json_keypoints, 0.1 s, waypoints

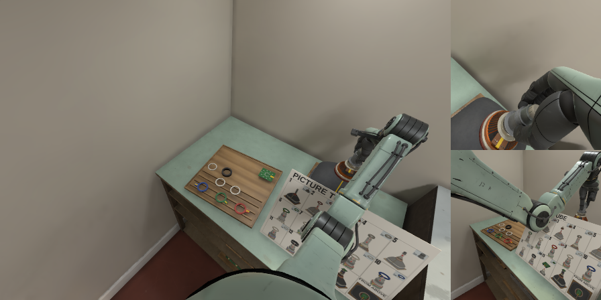R 787 -209 250, 1 -1 -100, 100 -8 2, 27, tips 19 32 148, 31 79 150, 7 78 150, -14 52 67. Base. Camera 104 34 819, 62 30 -72, 43 -90 0
{"arm": {"points": [785.5, -207.0, 369.5, 763.7, -206.7, 249.2, 810.8, -210.3, 249.9], "thumb": [18.7, 31.9, 148.3], "index": [30.7, 78.6, 149.8], "middle": [7.3, 77.7, 149.8], "ring": [-13.6, 52.2, 67.0]}, "base": [0.0, 0.0, 0.000]}

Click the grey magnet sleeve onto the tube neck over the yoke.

{"arm": {"points": [784.0, -208.7, 372.2, 761.4, -207.1, 251.6, 811.6, -211.0, 252.7], "thumb": [18.8, 29.5, 147.7], "index": [30.7, 79.6, 149.8], "middle": [7.3, 78.7, 149.8], "ring": [-13.6, 51.4, 67.5]}, "base": [0.2, 0.0, 0.000]}
